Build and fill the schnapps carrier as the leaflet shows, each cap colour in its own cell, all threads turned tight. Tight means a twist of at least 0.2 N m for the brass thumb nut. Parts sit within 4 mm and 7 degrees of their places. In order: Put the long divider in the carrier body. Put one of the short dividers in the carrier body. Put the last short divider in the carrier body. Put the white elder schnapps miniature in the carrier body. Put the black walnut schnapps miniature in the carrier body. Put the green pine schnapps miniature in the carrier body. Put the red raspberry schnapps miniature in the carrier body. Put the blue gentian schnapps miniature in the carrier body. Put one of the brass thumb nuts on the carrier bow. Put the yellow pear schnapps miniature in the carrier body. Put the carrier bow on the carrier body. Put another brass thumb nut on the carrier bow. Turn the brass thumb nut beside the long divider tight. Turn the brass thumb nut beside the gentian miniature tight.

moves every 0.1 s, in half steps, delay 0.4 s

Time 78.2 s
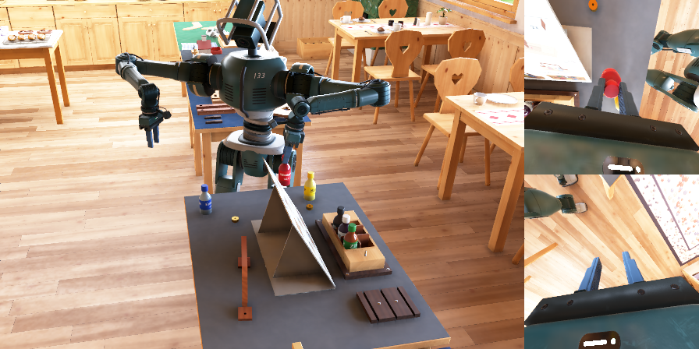C528 R394714706500600500468500405038e359652773 L525709668479598499493499600024e607652689

L593444435500466497500
L594454429500464497500
L595466424499464498500
L595480416499464498500
L593494413499464498500
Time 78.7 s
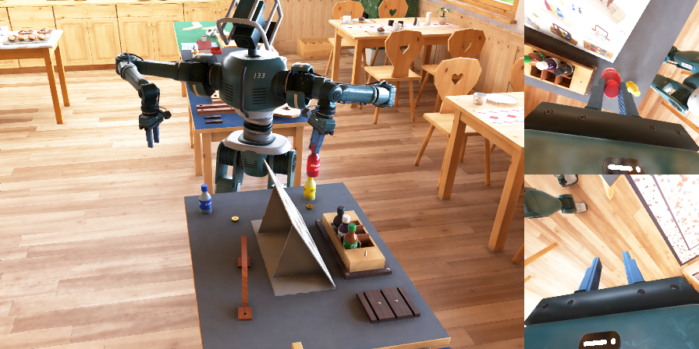C528 R394714706500600500468500405038e359652773 L550692652480598493462499592024e616659704

L584510407499462498500
L576528403499462498500e481476467
L560550402499462498500e476472460
L544566404498462497500
L527580411498462497500
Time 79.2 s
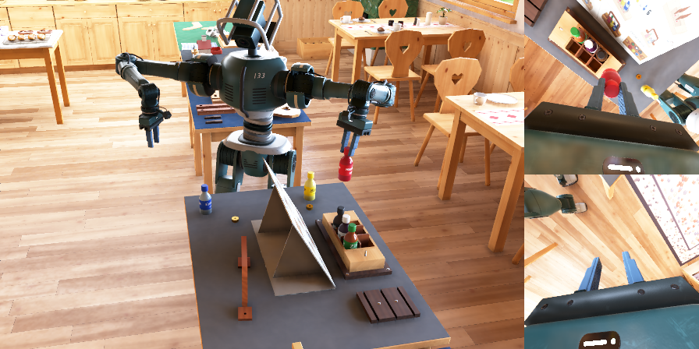C528 R394714706500600500468500405038e359652773 L575686631484598487433499575024e616658703

L515588418499464498500
L509582427499470498500
L507570438498476497500
L503554460498484497500
L502538482499492498500
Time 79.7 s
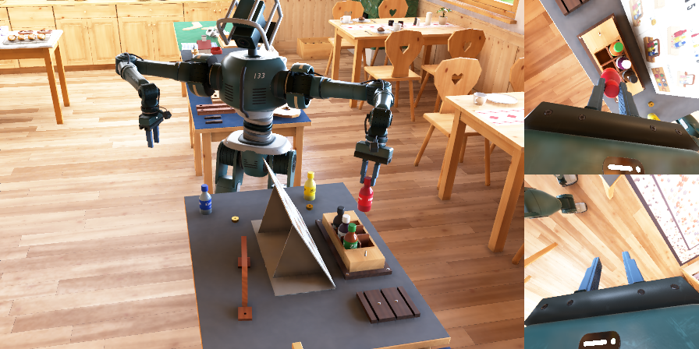C528 R394714706500600500468500405038e359652773 L587701608489598482413499550024e609652691

L500518493
hold
L499500498
hold
L500500500
